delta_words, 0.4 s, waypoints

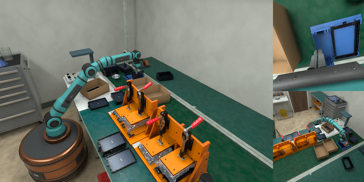R -9 852 1748, -1 100 0, -51 0 86, 2. Base. Camera 967, -1 54 84, 100 1 0

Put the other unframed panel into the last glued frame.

R left 3 up 84 away 5 tipaway 1 close 1
